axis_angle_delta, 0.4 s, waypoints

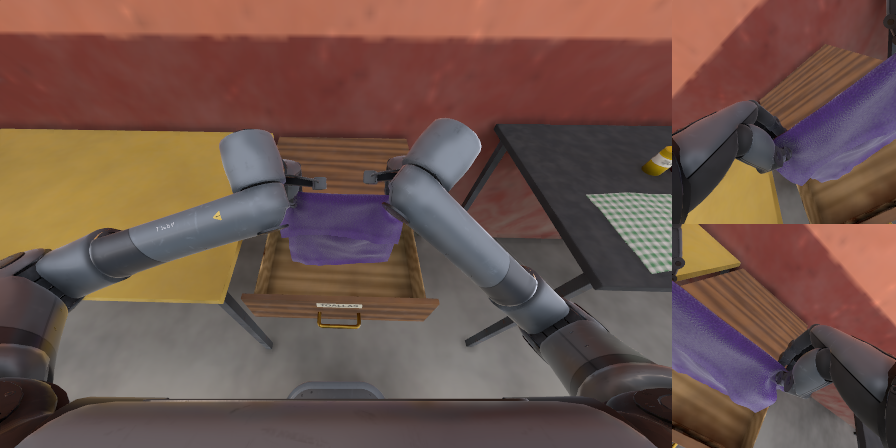R 494 -125 426, -1 -2 -100, 100 -1 -1, 1, tips 17 43 121, 25 59 124, 6 61 124, -13 55 121. L 498 93 413, 0 1 -100, -100 3 0, 0, tips 16 -43 121, 25 -59 125, 6 -59 125, -13 -53 121. Base. Head 0 53. Camera 124 0 822, 61 0 -80, 0 -100 0

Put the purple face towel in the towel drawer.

right position: -2.8 -0.2 -11.8; rotation: 0.00 0.00 -1.00 0.5; gripper: 0.0; thumb: 0.4 2.1 -1.0; index: -0.1 -1.5 -0.6; middle: 0.0 -0.9 -0.4; ring: 0.0 0.0 0.0
left position: -2.6 -0.2 -11.6; rotation: -0.72 0.16 -0.68 0.7; thumb: 0.5 -2.2 -1.1; index: -0.1 1.6 -0.6; middle: 0.0 0.9 -0.4; ring: 0.0 0.0 0.0
base: 0.0 0.0 0.0
head: 0.1 0.0
